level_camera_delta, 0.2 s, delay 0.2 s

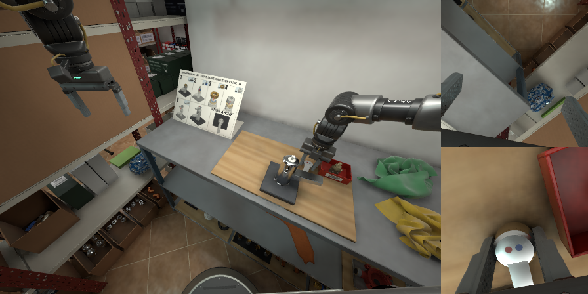R 388 516 418, 0 100 0, 80 -1 -60, 40. L -346 235 396, 0 100 0, -100 0 -4, 110. Base. Camera 544, 0 70 72, 100 0 0

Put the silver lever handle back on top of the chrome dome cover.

R498451499500494501489 L500500500 B500500500
